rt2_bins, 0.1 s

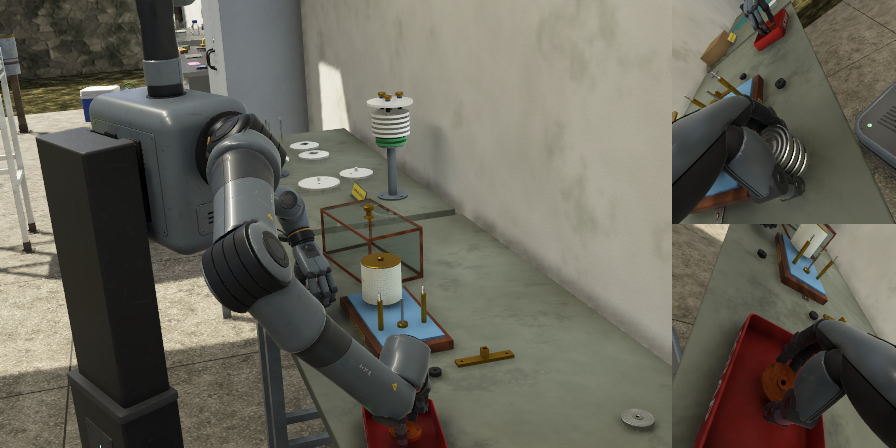R 213 -387 35, 2 1 -100, 80 60 2, 49, tips 16 12 124, 26 76 125, 6 77 125, -14 43 56. L 432 120 39, -1 -3 -100, 20 98 -3, 49, tips 17 -14 123, 26 -78 124, 6 -79 125, -15 -72 121. Base. Camera -629 -1216 837, 61 71 -34, 74 -67 -6

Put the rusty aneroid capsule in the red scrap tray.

0 128 128 125 128 128 128 166 128 128 128 128 128 128 128 128 128 128 128 128 128 128 128 128 128 128 165 128 128 128 128 128 128 128 128 128 128 128 128 128 128 128
